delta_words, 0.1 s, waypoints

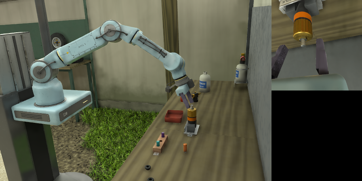R 233 397 1053, 36 92 -17, 42 0 91, 60. Base. Camera 534, -2 30 95, 100 7 0

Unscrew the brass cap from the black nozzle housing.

R right 5 down 14 near 3 tipnear 3 tipright 7 B501500500
